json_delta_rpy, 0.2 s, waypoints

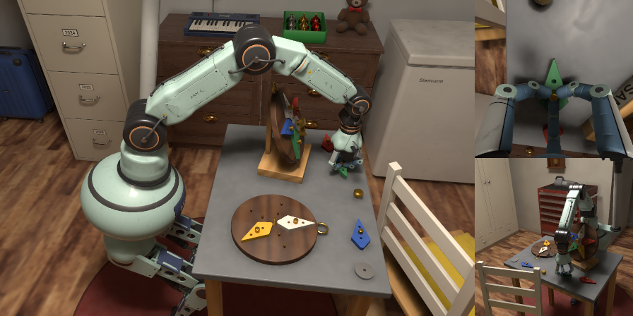R 564 96 20, 0 0 -100, -95 30 0, 9, tips 0 -13 131, 11 6 132, -11 6 132. Base. Camera 289 -855 828, -6 77 -64, 100 7 0

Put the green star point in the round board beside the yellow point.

{"arm": {"position": {"x": -14.6, "y": -27.2, "z": 50.1}, "rotation": {"roll": 1.0, "pitch": -5.4, "yaw": -10.6}, "grip": 0.00, "thumb": {"thumb_x": 0.0, "thumb_y": 4.9, "thumb_z": -3.1}, "index": {"index_x": -7.4, "index_y": -4.3, "index_z": -5.4}, "middle": {"middle_x": 7.3, "middle_y": -4.2, "middle_z": -5.3}}, "base": {"forward": -0.3, "left": -0.2, "turn_left": 0.0}}
